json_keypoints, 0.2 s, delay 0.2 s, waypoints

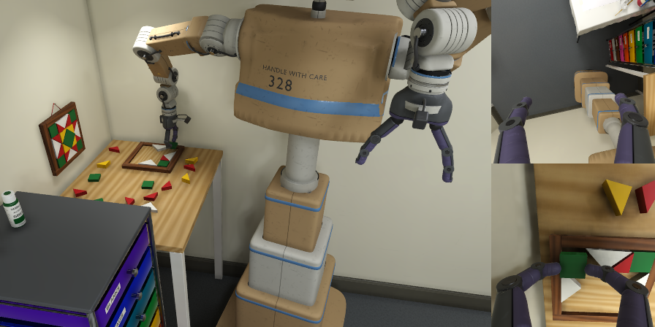R -168 -590 40, -1 0 -100, 98 21 -1, 33, tips 0 -25 131, 0 24 131. L 409 257 480, 0 0 -100, 0 -100 0, 126, tips 0 75 146, 0 -74 147. Base. Camera 1058 190 840, -80 -29 -53, -36 93 3
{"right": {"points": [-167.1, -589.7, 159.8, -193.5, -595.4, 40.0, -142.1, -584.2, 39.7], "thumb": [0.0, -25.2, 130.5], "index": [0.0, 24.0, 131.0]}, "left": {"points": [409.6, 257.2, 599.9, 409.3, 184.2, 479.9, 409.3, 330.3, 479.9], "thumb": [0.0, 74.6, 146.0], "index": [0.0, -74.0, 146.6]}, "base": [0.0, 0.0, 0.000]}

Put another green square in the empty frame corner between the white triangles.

{"right": {"points": [-168.0, -589.2, 156.5, -187.1, -593.4, 36.6, -150.2, -585.3, 36.4], "thumb": [0.0, -18.8, 128.2], "index": [0.0, 14.9, 126.9]}, "left": {"points": [410.1, 257.7, 600.1, 409.7, 184.5, 480.2, 409.7, 330.6, 480.0]}, "base": [0.0, -0.1, 0.001]}
